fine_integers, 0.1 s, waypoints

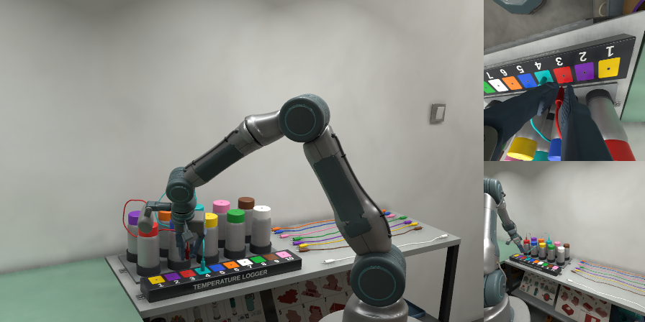R 549 191 105, 26 -24 -93, 69 73 0, 11. Base. Camera -544 979 691, 72 -66 -22, -67 -74 3
54933,19148,10532,10369,25974,-1842,1139,0,0,0

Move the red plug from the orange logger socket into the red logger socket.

54928,19126,8992,10368,25980,-1860,0,3,7,1
